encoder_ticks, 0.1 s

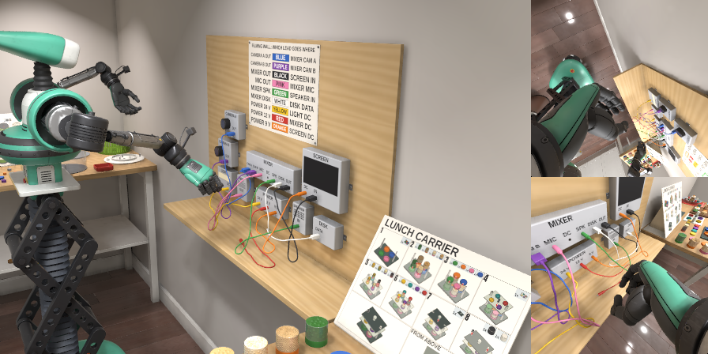R joints 44 96 -60 130 36 -64 134, 432 -399 203, 47 23 -85, 37 -93 -5, 7, tips 17 31 106, 18 63 108, 6 43 74, -10 41 66, -21 40 59. L joints -21 83 44 120 117 -75 134, 405 253 408, 35 -91 -20, -10 -25 96, 20, tips 15 -29 124, 21 -64 125, 4 -65 125, -12 -65 122, -28 -67 109. Torso joints 389. Base. Camera -302 -1935 737, 50 82 -28, 85 -52 1
2547,3145,1365,3532,2454,1322,3571,7,17,31,106,18,63,108,6,43,74,-10,41,66,-21,40,59,1804,2998,2544,3413,3379,1194,3570,20,15,-29,124,21,-64,125,4,-65,125,-12,-65,122,-28,-67,109,389,0,0,2048

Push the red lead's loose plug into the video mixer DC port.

2506,3185,1316,3521,2375,1477,3552,7,17,31,106,18,63,108,6,43,74,-10,41,66,-21,40,59,1804,3000,2543,3412,3380,1195,3571,20,15,-29,124,21,-64,125,4,-65,125,-12,-65,122,-28,-67,109,389,0,0,2048
